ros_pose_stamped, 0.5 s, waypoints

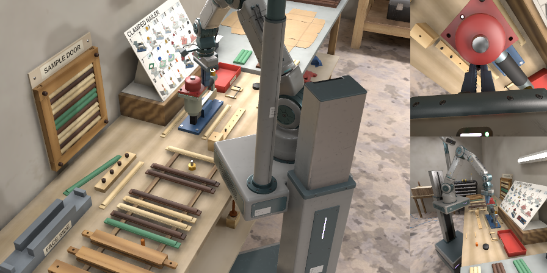R 495 140 190, 0 0 -100, 98 19 0, 7. Base. Camera -1114 654 1179, 77 -24 -59, -31 -95 -1
pose: {position: {x: 0.4955, y: 0.1399, z: 0.1905}, orientation: {x: -0.637, y: -0.771, z: -0.001, w: 0.001}}
gripper: {position: 0.0068}
base: {forward: 0.0000, left: 0.0000, turn_left: 0.000}

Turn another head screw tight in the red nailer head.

pose: {position: {x: 0.4914, y: 0.1406, z: 0.1903}, orientation: {x: -0.902, y: -0.431, z: -0.001, w: 0.001}}
gripper: {position: 0.0000}
